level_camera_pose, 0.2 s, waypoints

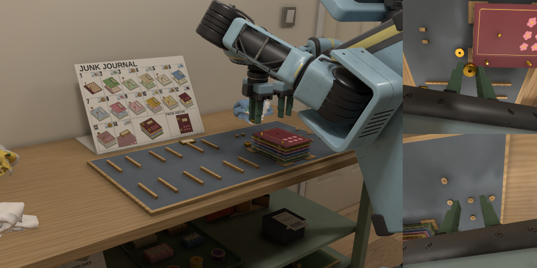R 315 433 1543, 0 100 0, 73 0 68, 36. L 182 398 1350, -1 100 0, 41 1 -91, 24. Base. Camera 514, 1 32 95, 100 -3 0
R579608636500600500573500568036 L545599588499600500541501409024 B500500500

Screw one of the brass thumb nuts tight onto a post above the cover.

R579608636500600499573500568036 L550597580500600500542500409000
